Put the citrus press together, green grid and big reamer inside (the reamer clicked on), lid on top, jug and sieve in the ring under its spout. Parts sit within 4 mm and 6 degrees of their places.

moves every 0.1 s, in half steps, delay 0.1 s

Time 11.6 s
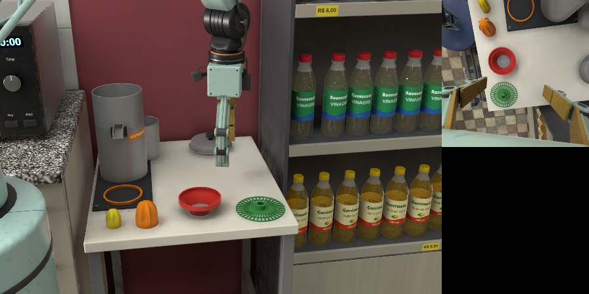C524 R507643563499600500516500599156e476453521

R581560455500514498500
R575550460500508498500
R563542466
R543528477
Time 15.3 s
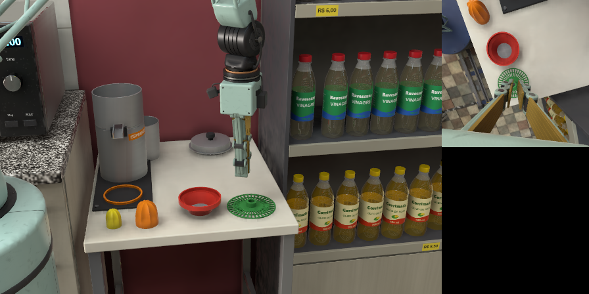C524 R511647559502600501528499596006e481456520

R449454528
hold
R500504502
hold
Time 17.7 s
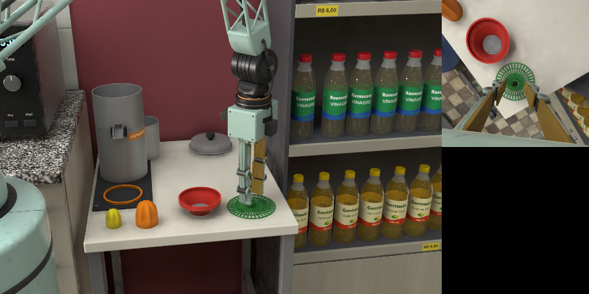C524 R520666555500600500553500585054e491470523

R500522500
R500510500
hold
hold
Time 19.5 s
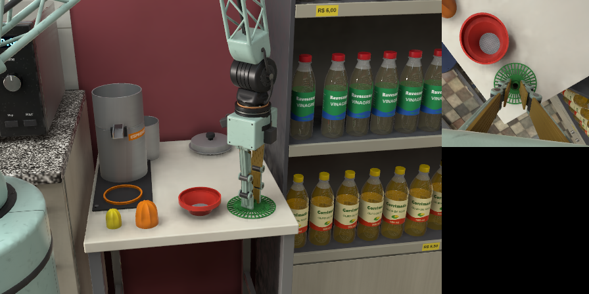C524 R519668556500600501554499584027e492472524

R488414508
R476400515
R463398521
R449406530
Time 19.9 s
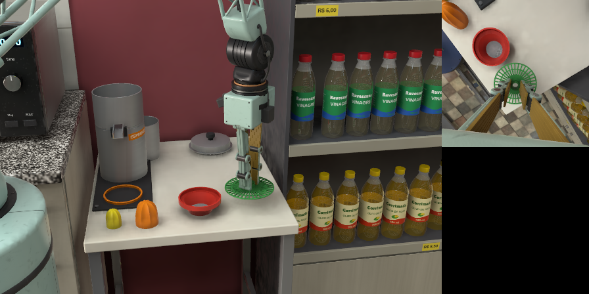C524 R517653557501600501553498584027e486461520

R435412538
R427420542
R423426547
R419430547
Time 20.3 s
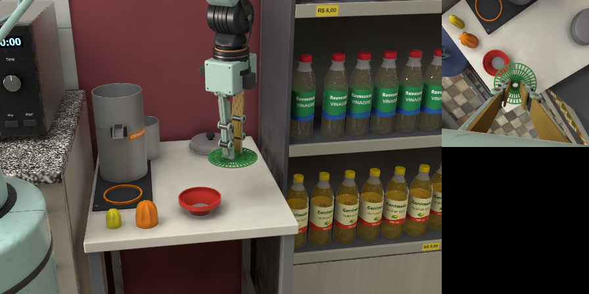C524 R503633565501600501554499584027e467444518

R417430547
R419428545
R421426543
R419426541
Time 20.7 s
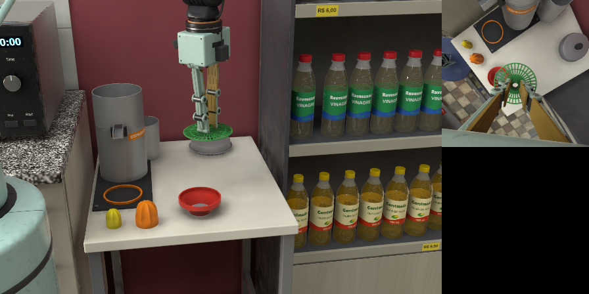C524 R487618574502600501554499584027e451435517

R419426541
R417430541
R413436543
R409444545
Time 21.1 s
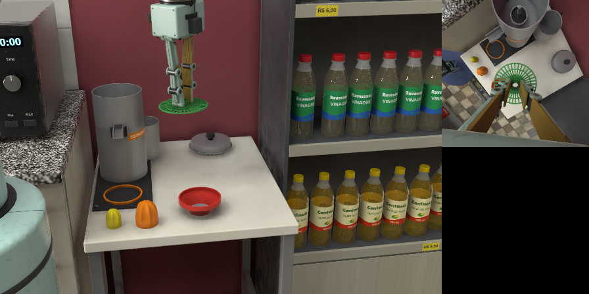C524 R473605582501600501554499584027e441428514

R406454549
R402466551
R400476553
R400488553
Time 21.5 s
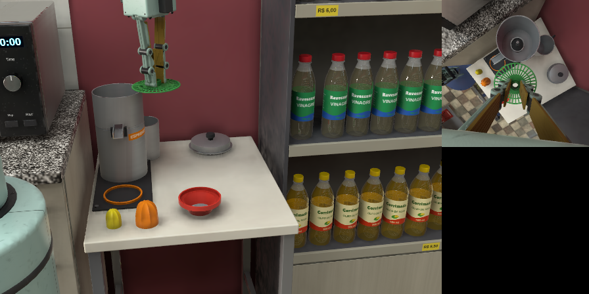C524 R451595592501600500554499584027e425425515

R398502553
R408514551
R423524543
R449528530
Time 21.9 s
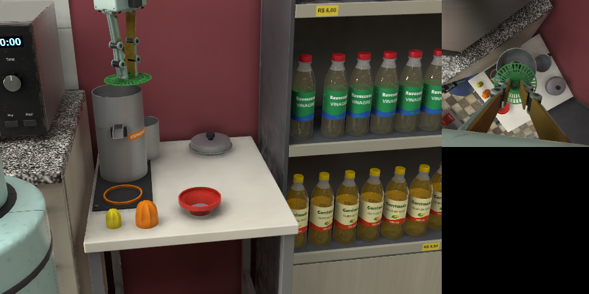C524 R432595603502600499554500584027e415428522

R472530515
R490522504
hold
hold
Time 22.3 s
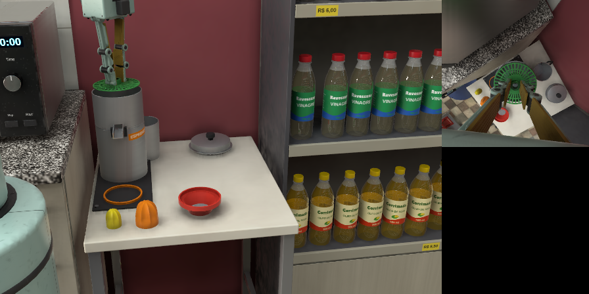C524 R427600606501600500553500584027e414430525

hold
hold
R500516502
R500532502
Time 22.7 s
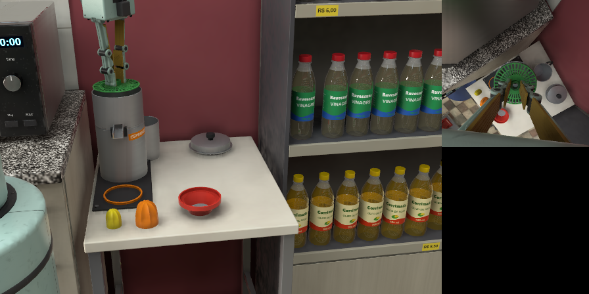C524 R426600606500600501554500584027e414430525

R500546502
R500546500
R500546500
R500548500
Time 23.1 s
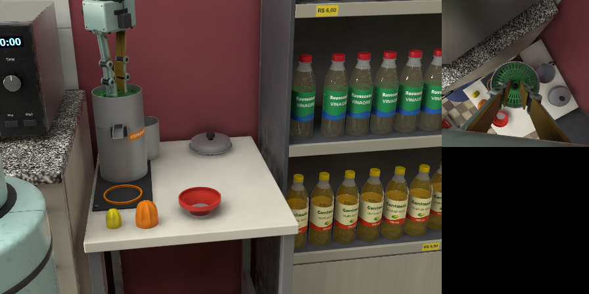C524 R427609606500600500553500584027e415435529

R500544502
R500540500
R500534500
R500522500
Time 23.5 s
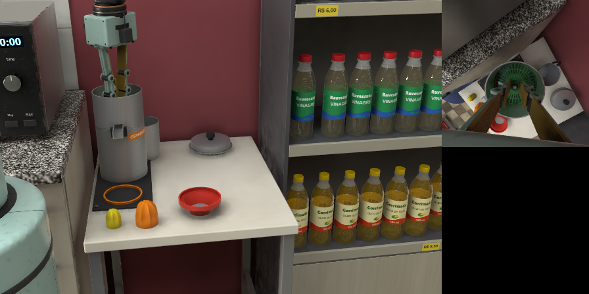C524 R427619606500600500553500584027e416441535

R500510500
hold
hold
R500502500500500500519
hold
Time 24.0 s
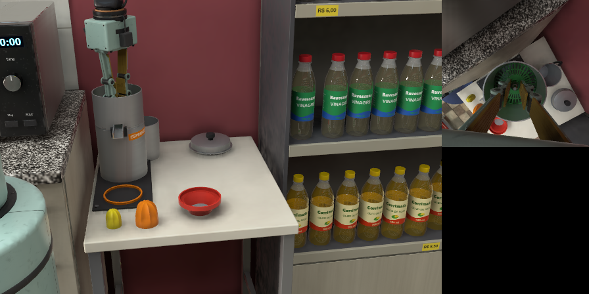C524 R427620606500600500553500584027e416441536

hold
hold
hold
hold
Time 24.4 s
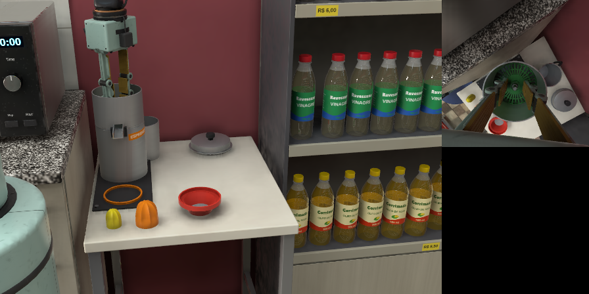C524 R427620606500600500553500584046e416441536

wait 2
R500478500
R500454500
R500426498
R500418498
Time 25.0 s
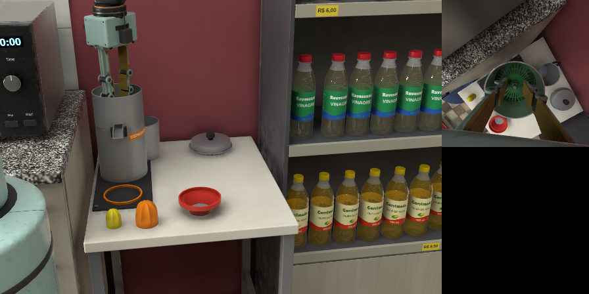C524 R427614606500600501553499584046e415436531

R504424494
R509440482
R524456453
R537466423
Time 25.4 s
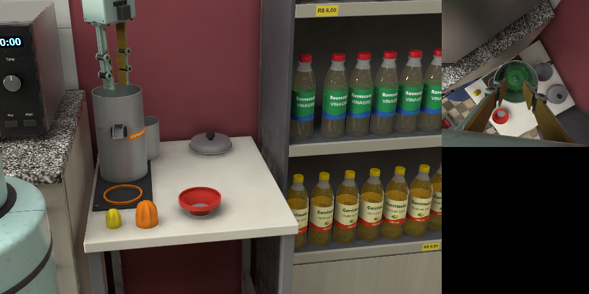C524 R427601605500600501553499585046e414430524

R547482402
R547502394
R545528394
R541548399
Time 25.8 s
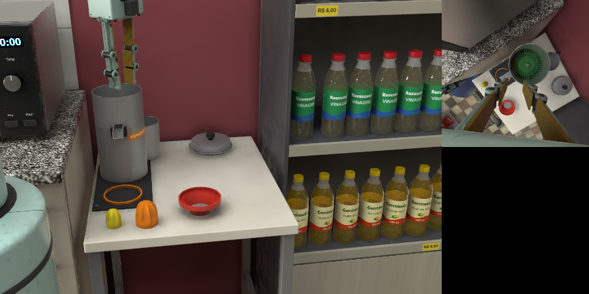C524 R436597586500600502553499584046e419421512

R533570411
R525582419
R523590423
R522590425
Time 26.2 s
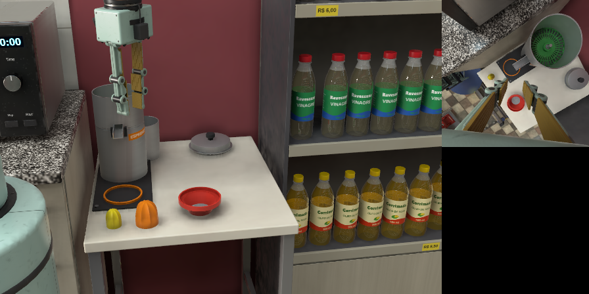C524 R443612565499600502553499584046e428424513

R523588423
R523586421
R525586421
R527582421
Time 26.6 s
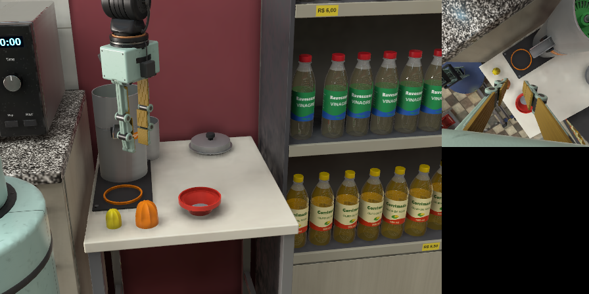C524 R448629552499600501553500585046e436431519

R524578435
R518570451
R509554474
R504540486
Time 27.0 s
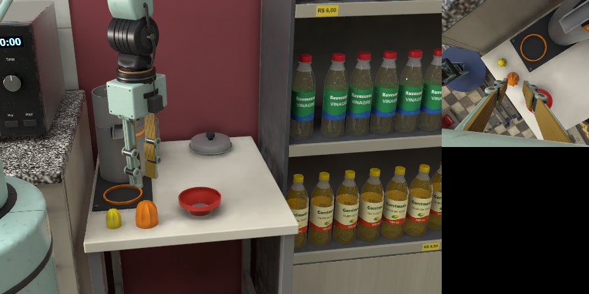C524 R453646537500600500554500584046e449445529

R500520494
R500506500
hold
hold
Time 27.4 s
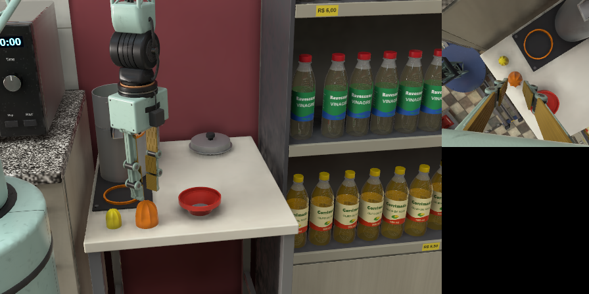C524 R453650536500600500553500585046e451448531

hold
hold
R500516500500500500536
R500534498
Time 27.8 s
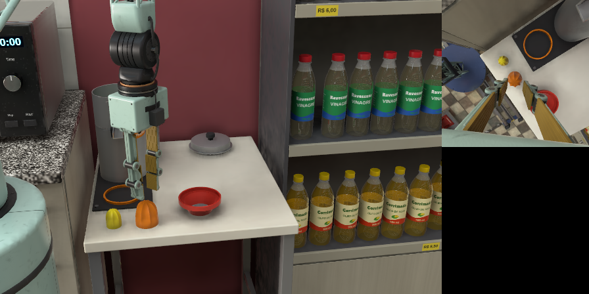C524 R453650537500600500554500584046e451448532

R500550498
R498554498
R498558500
R500558500
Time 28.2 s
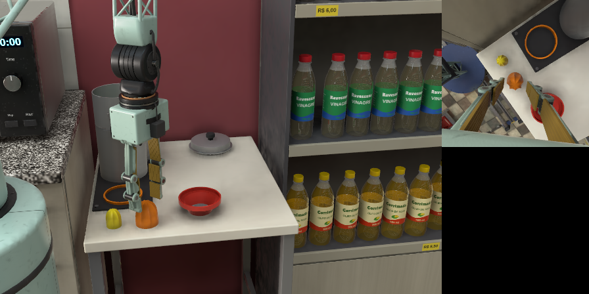C524 R453659536500600500554500584075e454456537

R500548500
R500532500
R500516500
hold
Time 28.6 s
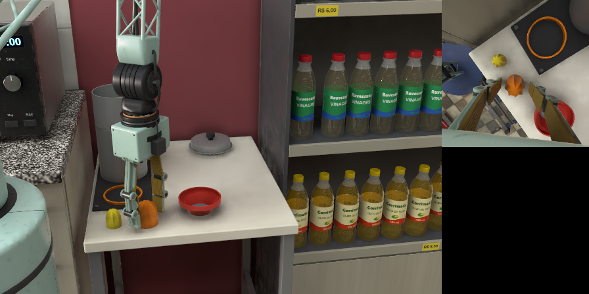C524 R453669536500600500554500584082e457467544

hold
hold
R500500500500500500460
R500500500500500500460
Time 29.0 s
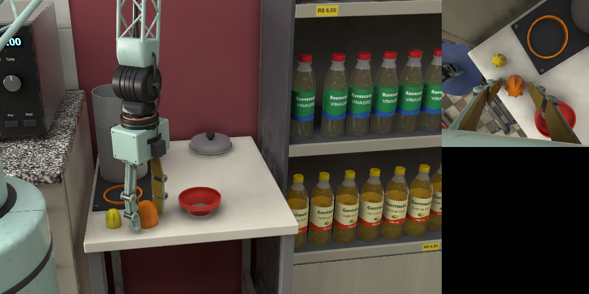C524 R453669536500600500554500584082e457467544

R500500502500500500460
R500500502500500500460
R500500500500500500460
R500500500500500500490
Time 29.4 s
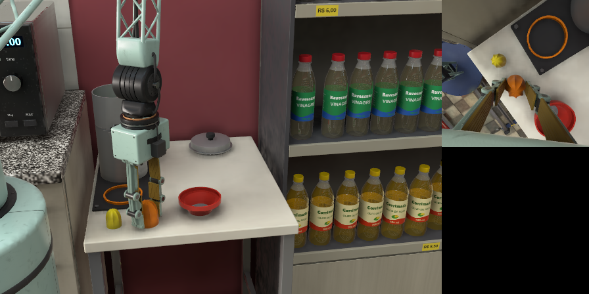C524 R453669536500600500554500584057e457467544

R500488500500500500490
R500470502500500500490
R494444512500502500500
R489422526500504500500
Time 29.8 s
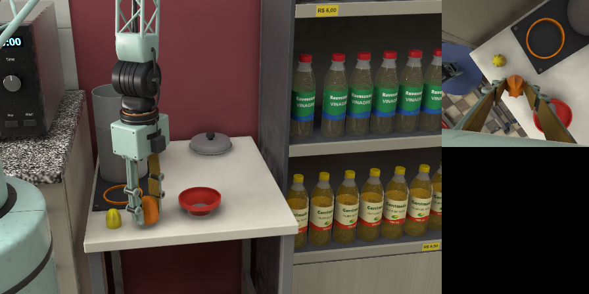C524 R452664537500600501554499584057e455461541

R481406543498506500500
R478402551498508500500
R478404555498510500500
R478402551498510500500
